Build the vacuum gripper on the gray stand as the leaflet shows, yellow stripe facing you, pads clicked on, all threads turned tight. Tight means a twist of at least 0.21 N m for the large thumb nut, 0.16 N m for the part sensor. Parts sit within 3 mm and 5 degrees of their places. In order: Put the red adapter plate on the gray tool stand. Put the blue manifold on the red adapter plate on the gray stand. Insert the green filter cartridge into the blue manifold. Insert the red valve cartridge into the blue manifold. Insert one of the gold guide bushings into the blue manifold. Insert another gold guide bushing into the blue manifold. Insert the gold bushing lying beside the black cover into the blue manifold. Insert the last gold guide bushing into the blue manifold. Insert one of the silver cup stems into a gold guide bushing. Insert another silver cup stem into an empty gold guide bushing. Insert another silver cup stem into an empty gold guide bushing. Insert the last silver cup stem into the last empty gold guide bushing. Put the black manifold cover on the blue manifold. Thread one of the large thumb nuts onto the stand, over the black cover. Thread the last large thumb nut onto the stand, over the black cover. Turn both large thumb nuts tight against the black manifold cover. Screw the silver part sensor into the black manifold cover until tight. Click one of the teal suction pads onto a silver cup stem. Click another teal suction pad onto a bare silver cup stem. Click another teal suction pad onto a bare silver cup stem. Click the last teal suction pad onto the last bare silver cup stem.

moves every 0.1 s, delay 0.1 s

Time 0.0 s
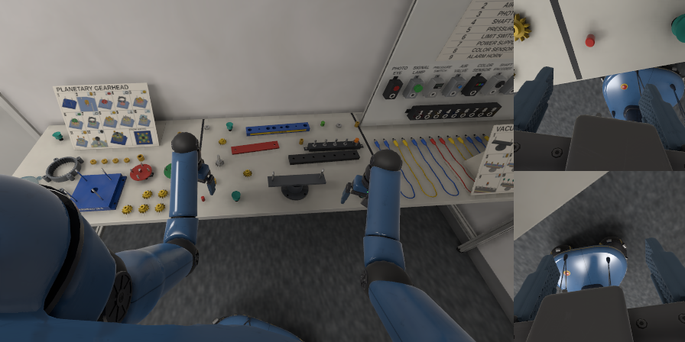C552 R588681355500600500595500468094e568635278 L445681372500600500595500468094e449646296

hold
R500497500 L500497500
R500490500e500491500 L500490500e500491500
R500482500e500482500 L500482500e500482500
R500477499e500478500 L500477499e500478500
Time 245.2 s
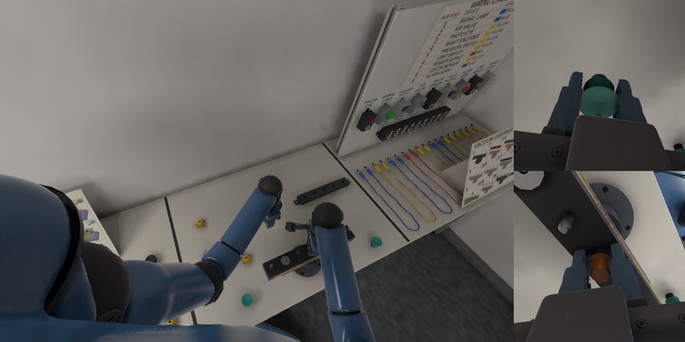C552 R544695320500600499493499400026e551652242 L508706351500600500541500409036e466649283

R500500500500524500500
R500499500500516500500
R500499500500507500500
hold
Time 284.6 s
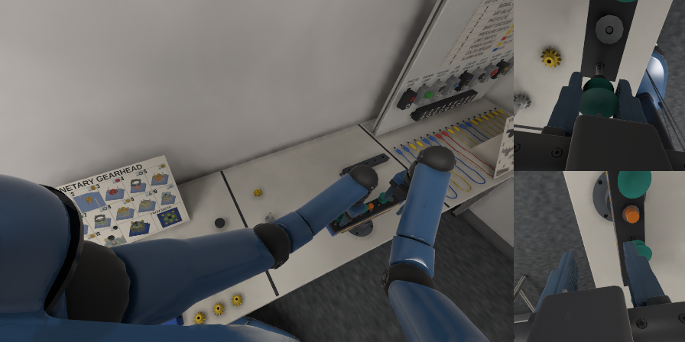C552 R612668347501600502459498591051e578633277 L570685343500600500541500409036e505626297

hold
R500499500
R500499500
hold
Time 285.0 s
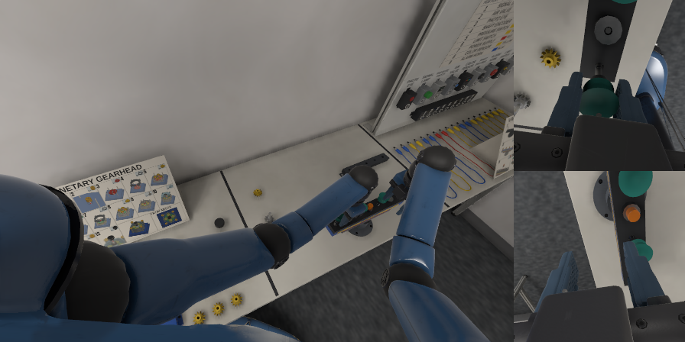C552 R612668347501600502459498591051e578633277 L570685343500600500541500409036e504626297

hold
hold
L501500500
L501501500499500499500
L501503500
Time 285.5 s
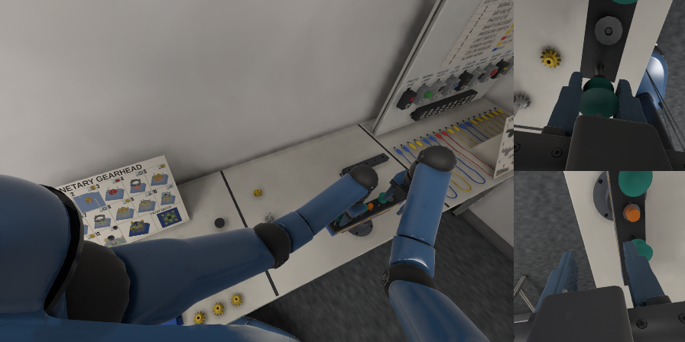C552 R612668347501600502459498591051e578633277 L570685343500600499541499409036e504626297

L500505500
L500505500
L500505500
L500505500
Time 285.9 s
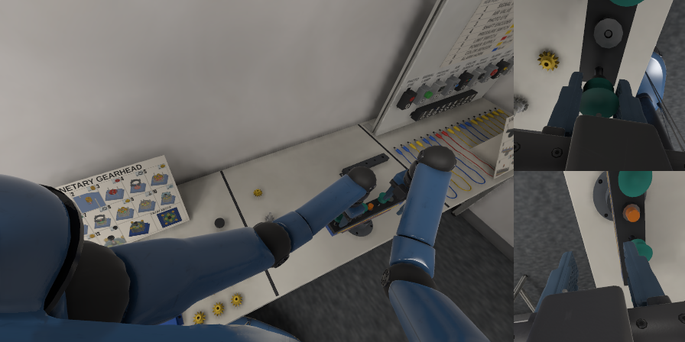C552 R612668347501600502459498591051e578633277 L570687343501600499541499409036e505625297

L500505500
L500505500
L500505500
L500506499
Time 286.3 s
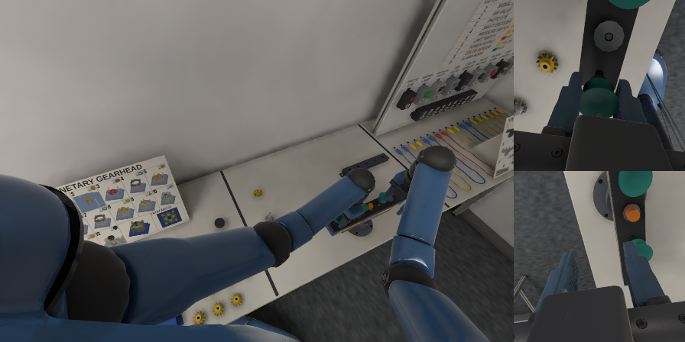C552 R612668347501600502459498591051e578633277 L571689343501600499541499409036e505625298

L500509499
L500511499
L499511499
L499511500
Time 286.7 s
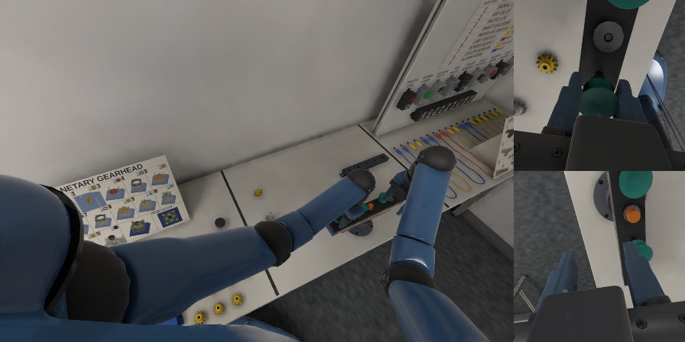C551 R612668347501600502459498591051e579633277 L571689344501600500541499409036e506625299

hold
hold
L499509499
L499507499
L499504499
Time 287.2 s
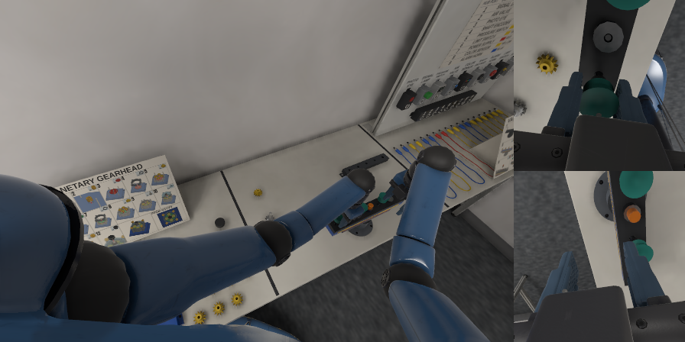C551 R612668347501600502459498591051e579633277 L571689344501600500541499409036e506625298

L499502499
L499499499
L499497499
L499496500
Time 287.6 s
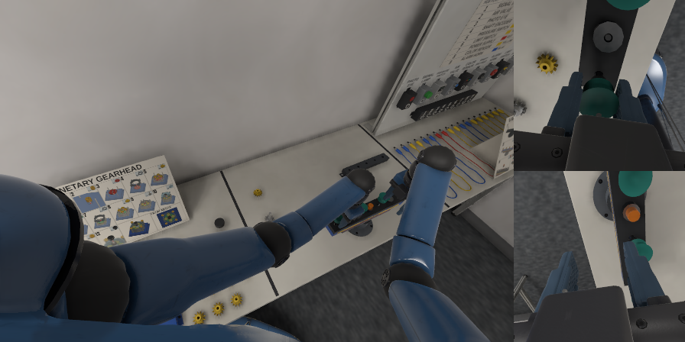C552 R612668347501600502459498591051e578633277 L570689343501600499541499409036e504625297

L500498500
L500499500
hold
R500500499
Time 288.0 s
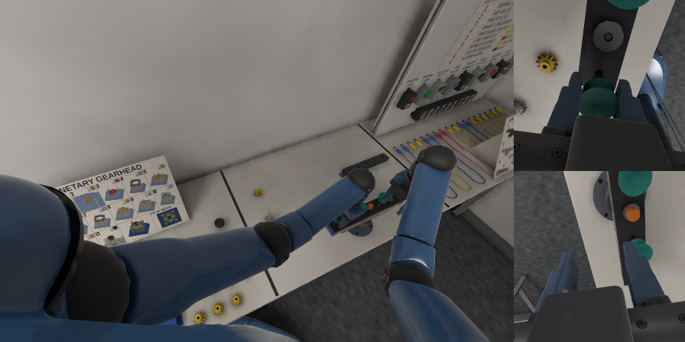C552 R612668347501600502459498591051e578633277 L570689343501600499541499409036e505625297

hold
hold
L500499500500500500515
hold
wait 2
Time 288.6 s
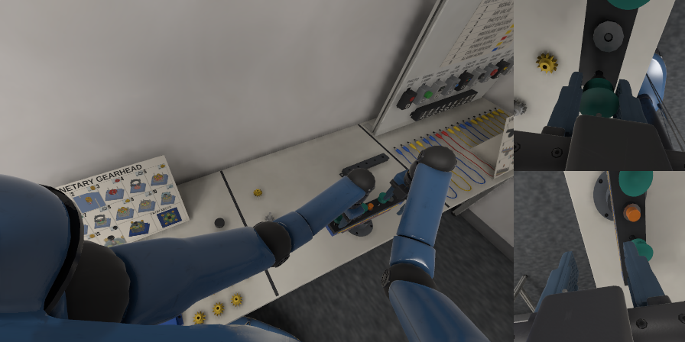C552 R612668347501600502459498591051e578633277 L570689343501600499541499409038e505625298

L499500499
hold
R500496500502500499500 L500496500
R500486501506500497500 L500486500
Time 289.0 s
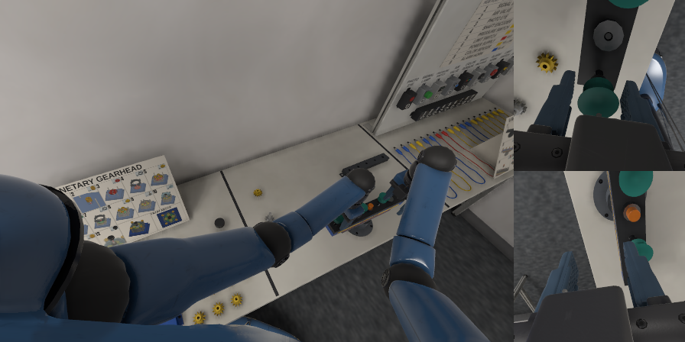C552 R612668347501600502459498591051e578633276 L570689343501600499541499409051e505625297

R501478502509500495500 L500475499
R501477502509500495500 L499467499501500500500
R500481501507500497500 L499460500
L500454500501500499500
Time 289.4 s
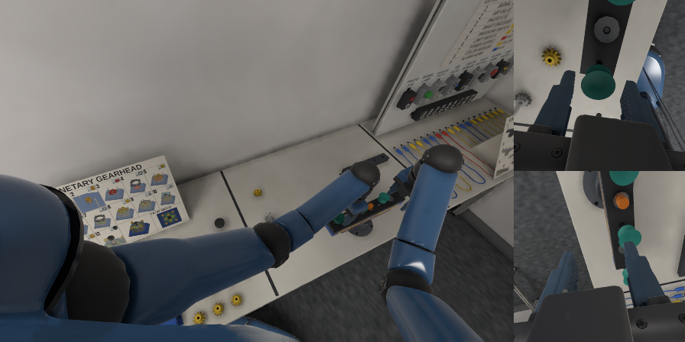C552 R612659348507599515459489591051e577636274 L570676343501600500541500409051e505625297

L501456500
L500467500
L500479501500500500500
R500499500 L500490500
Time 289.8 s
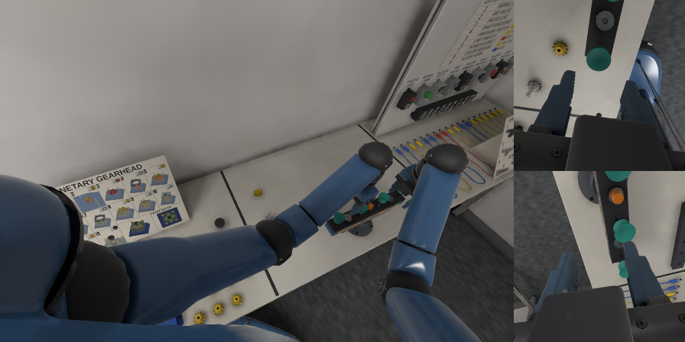C552 R612658348508598516459488590051e576636274 L570660343502600501541500409051e506623298

hold
hold
hold
hold
